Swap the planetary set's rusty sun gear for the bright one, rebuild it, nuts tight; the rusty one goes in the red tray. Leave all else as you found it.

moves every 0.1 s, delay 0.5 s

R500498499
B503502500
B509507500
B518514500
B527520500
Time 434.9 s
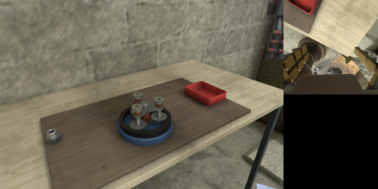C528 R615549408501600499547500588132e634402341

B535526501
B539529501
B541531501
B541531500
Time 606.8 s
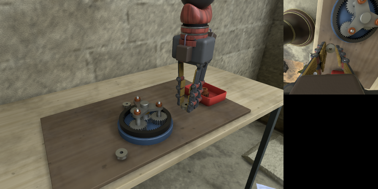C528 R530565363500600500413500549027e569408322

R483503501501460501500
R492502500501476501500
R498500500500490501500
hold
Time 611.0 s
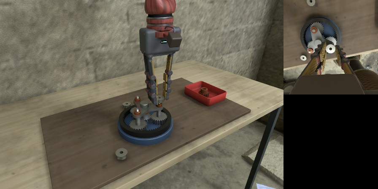C528 R514563365501600500600499503027e561411323

R500498501500560501500
R500498501500560501500
R500498501501560501500
R500498501501560501500
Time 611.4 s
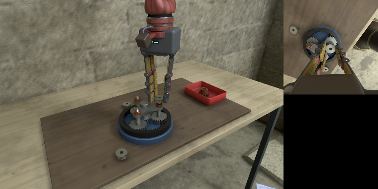C528 R514563365501600500577499436027e561411322

R500499501500556501510
R500499501500536500500
R501499501500510500500
R501499501501478500500
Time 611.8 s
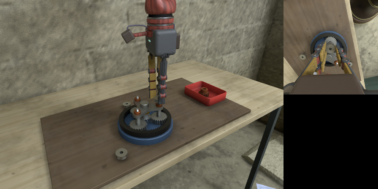C528 R514563365500600500504500400027e561411322

R501499500501455500500
R501498499501443500500
R501498499500441500500
R502498499500440500500
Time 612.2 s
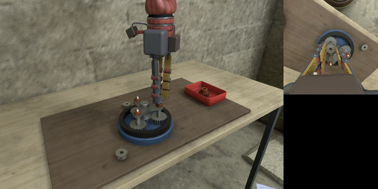C528 R513563365500600500455500411028e561411323

R501499499500440500500
R501498499500441500500
R501499500501441500500
R501498500501440500500
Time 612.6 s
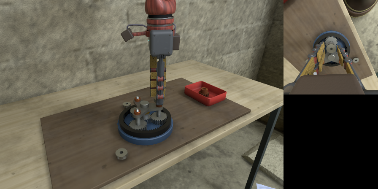C528 R513563365500600500532500405037e561411322

R501499499500440500500
R501498499500441500500
R501499500501441500500
R501498500501441500500
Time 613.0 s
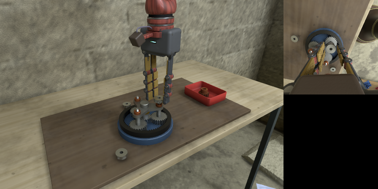C528 R514563365500600500592500460037e561411322

R501498499501440499500
R501498499500440499500
R500499500500441500500
R500499500500441500500
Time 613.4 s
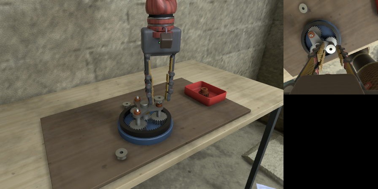C528 R514563365500600500592500540037e562411322

R501499500501441500500
R501498499501440500500
R501498499501440500500
R501498499500441500500
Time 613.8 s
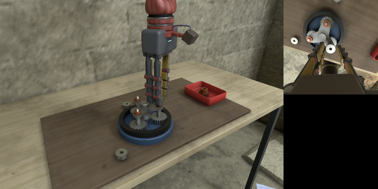C528 R513563365500600500533500594037e561411322

R501499500500441500500
R501499500500441500500
R501499500501444500487
R501498499501462500500
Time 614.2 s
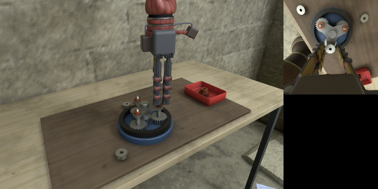C528 R514563365500600500453500588037e561411322

R501498499501482500500
hold
hold
hold
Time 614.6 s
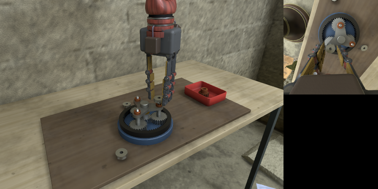C528 R514563365500600500407500537037e561411323

hold
hold
hold
R500498500499523500500
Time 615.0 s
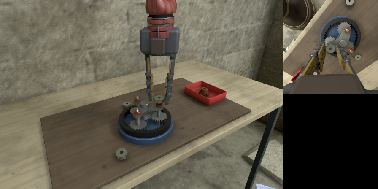C528 R514563365500600501402500522028e561411322

R500498500499546500500
R500498500500559501500
R500498500500560501500
R500498500500560501500
R500498500500561500500
R500498500500560500500
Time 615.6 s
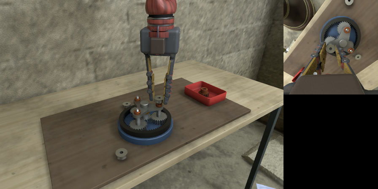C528 R514563365500600500409500540027e561411323

R500498500500560501500
R500498500500560501500
R500498500500561501500
R500498501500560501500
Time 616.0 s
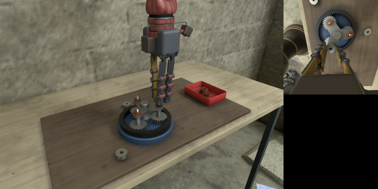C528 R514563365500600500467500595027e561411322

R500498501500560501500
R500499501500560501500
R500499501500560501500
R500499501500560501500
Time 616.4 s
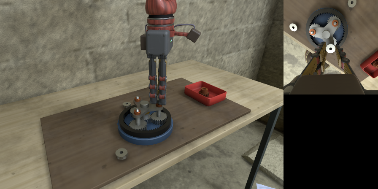C528 R514563365501600500557499582027e561411322

R500499501500560501500
R501499501500560501500
R501499501500560501500
R501499501500560501500
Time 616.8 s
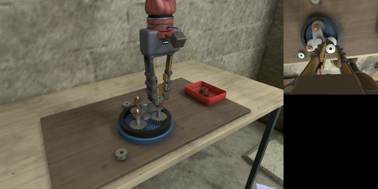C528 R514563365501600500597499524027e561411322

R501499501500560500500
R501499501500560500500
R501499501500560500500
R501499500500560500500
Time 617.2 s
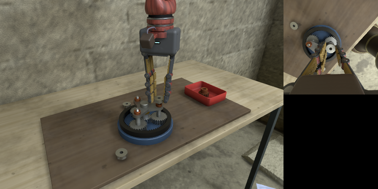C528 R514563365500600500583500445027e561411323

R501499500500557500510
R501499500500536500500
R501498500500510500500
R501498500500478500500
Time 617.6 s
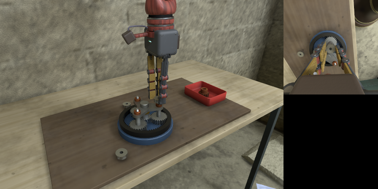C528 R514564365500600500515500401027e561411323

R501498500501455500500
R501499499501443500500
R501499499500441500500
R501499499500441500500
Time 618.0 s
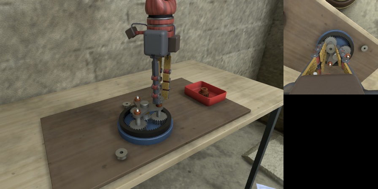C528 R514564365500600500455500411032e561411323

R501498500500440500500
R501498500501440500500
R501498500501441500500
R501499499500441500500
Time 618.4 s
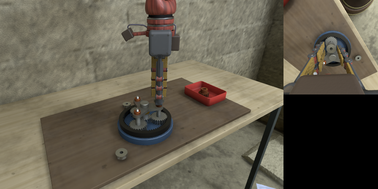C528 R514564365500600500523500403037e561411322

R501499499500441500500
R501499500500440500500
R501498500501440500500
R501498499501441500500
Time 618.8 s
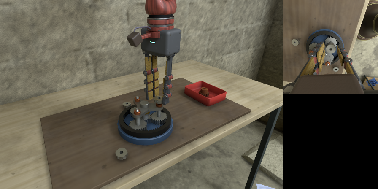C528 R514564365500600501587500451037e561411322

R501498499501441500500
R501499499501441499500
R501499500501440499500
R500499500500440500500
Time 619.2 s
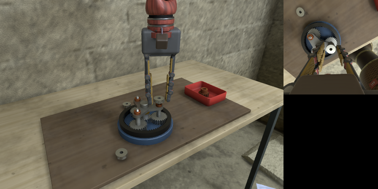C528 R514564365500600500598500520037e561411323

R500498500500441500500
R501498500500441500500
R501498499501440500500
R501498499501440500500
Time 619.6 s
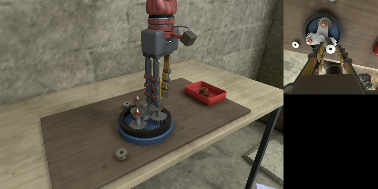C528 R514564365500600501552499585037e561411322

R501498499501441500500
R501499500500441500500
R501499500500444500487
R501499500500462500500
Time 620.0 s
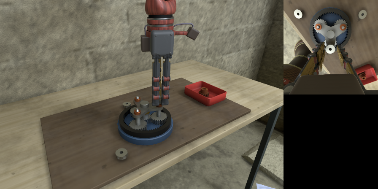C528 R514564365500600500472500596037e561411323

R501498499501483500500
R501498499501496500500
hold
hold
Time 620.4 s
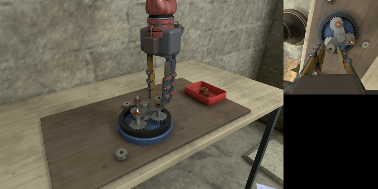C528 R514564365500600500407500537037e561411323

hold
hold
hold
R501499499500500500496
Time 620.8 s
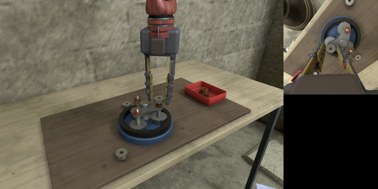C528 R514564365500600501402500522033e561411322

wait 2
R501499499499523500500
R501499499499546500500
R501499500499559500500
R501499500500560500500
R500499500500560500500
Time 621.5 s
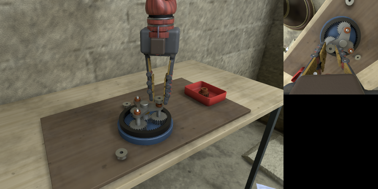C528 R514564365500600501402500522027e561411322

R500499500500560501500
R500499500500560501500
R500499500500560501500
R500499500499560501500
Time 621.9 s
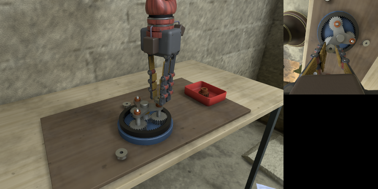C528 R514564365500600500449500586027e561411323

R500499500499560501500
R500499500500560501500
R500499500500560500500
R500499501500560501500
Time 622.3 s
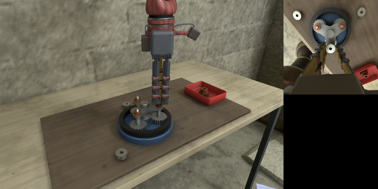C528 R514564365500600500519499598027e561411322

R500499501500560501500
R500499501500560501500
R500499501500560501500
R500499501500560501500
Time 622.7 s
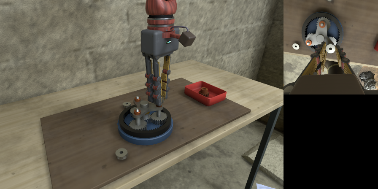C528 R514564365500600500585500552027e561411322

R500499501500560500500
R500499501500560500500
R501499501500560501500
R501499501500560501500
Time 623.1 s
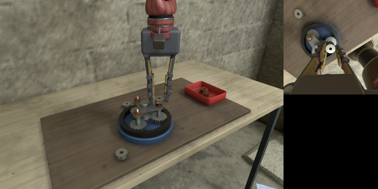C528 R514564365500600500593500463027e561411323

R501499501500560500500
R501499501500560500500
R501499501500556500510
R501498501500536500500
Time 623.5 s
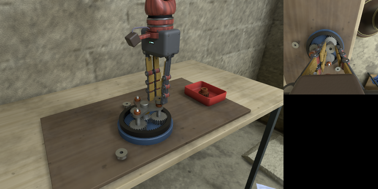C528 R514564365500600500535500406027e561411323

R501498501501510500500
R501498501501479500500
R501498500501455500500
R501499499500443500500
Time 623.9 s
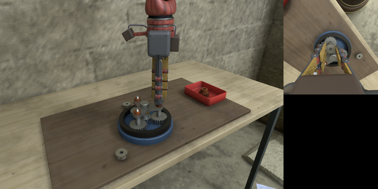C528 R514564365500600500466500406027e561411323

R501499499500440500500
R501499499500440500500
R501498500501440500500
R501498500501441500500
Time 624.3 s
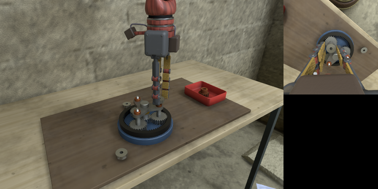C528 R514564365500600500482500402037e561411323

R501498499500441500500
R501499499500441499500
R501499500501440500500
R501499500501440500500
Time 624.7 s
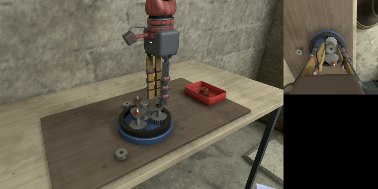C528 R513564365500600500560500420037e561411323

R501498499500441500500
R501498499500441499500
R501498500500441500500
R501499500501440500500
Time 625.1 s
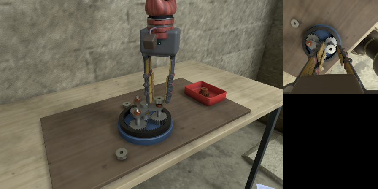C528 R513564365500600500599500490037e561411323

R501498500501440500500
R501498499501441500500
R500498499500441500500
R501499499500441500500
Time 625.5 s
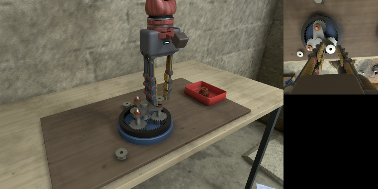C528 R514564365500600500568500573037e561411323

R501499500501440500500
R501499500501440500500
R501498499501441500500
R501498499500441500500
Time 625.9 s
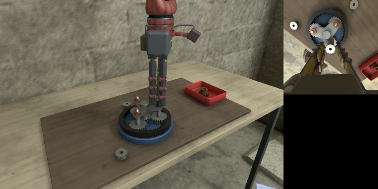C528 R514564365500600500493500600037e561411323

R501498499501444500487
R501499500501462500500
R500499500500483500500
R500499500500496500500
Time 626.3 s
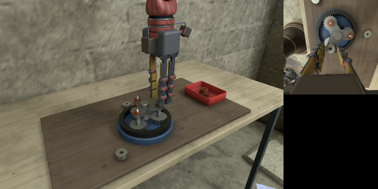C528 R514564365500600500422500563037e561411323

hold
R501498499
hold
R500498499500500500500
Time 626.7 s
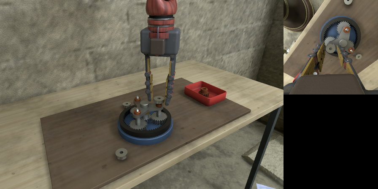C528 R514564365500600500403500523035e561411323

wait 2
R500498499500523500500
R500498499500546501500
R500498499500560501500
R500498500499561501500
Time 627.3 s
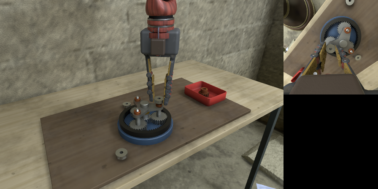C528 R514564365500600500402500522028e561411323

R500498500499561500500
R500498500499561501500
R500498500500561501500
R500498500500561501500
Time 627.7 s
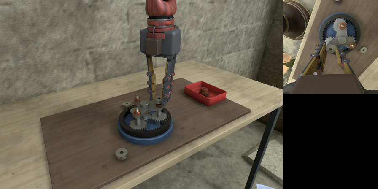C528 R514564365500600501425500566028e561411322

R500498500500560500500
R500498500500560500500
R500498501500561501500
R500498501500561501500
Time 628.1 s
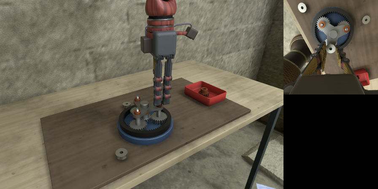C528 R514564365500600500498500600027e561411323

R500498501500561501500
R500498501500561501500
R500498501500561501500
R501498501500561501500
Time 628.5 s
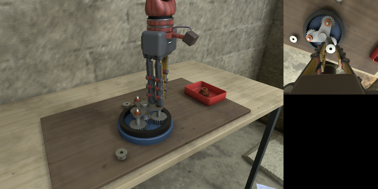C528 R514564365501600500572499569027e561411323

R501498501500561501500
R501498501500561501500
R501498501500560500500
R501498501500560500500
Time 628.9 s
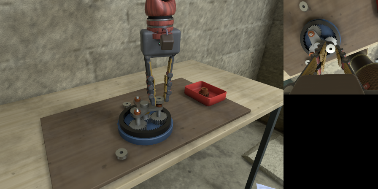C528 R514564365501600500599499483027e561411323

R501498501500561500500
R501498501500561500500
R501498500500561500500
R501498500500556500510
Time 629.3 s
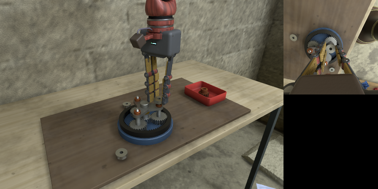C528 R513564365500600500554500416027e561411323

R501498500500536500500
R501498500500510500500
R501498500500479500500
R501498500501455500500
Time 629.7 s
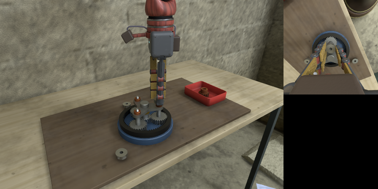C528 R513564365500600500474500403027e561411323

R502498500501443500500
R502498499500440500500
R501499499500440500500
R500499499500441500500
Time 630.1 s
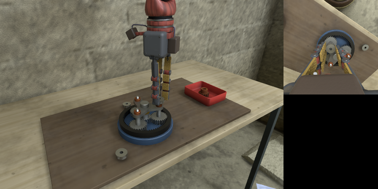C528 R513564365500600500464500407029e561411323

R501499499501441500500
R501498500501441500500
R501498500501440500500
R501498500500440499500
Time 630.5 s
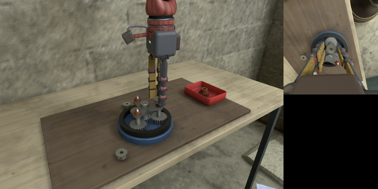C528 R514564365500600500542500409038e561411323

R501499499500440499500
R501499499500441500500
R501499499501441500500
R501498500501441500500
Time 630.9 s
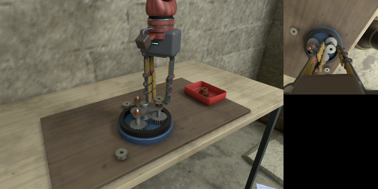C528 R513564365500600501595501469038e561411323

R501498499501441500500
R501498500500441500500
R501499500500440500500
R501499500500440499500
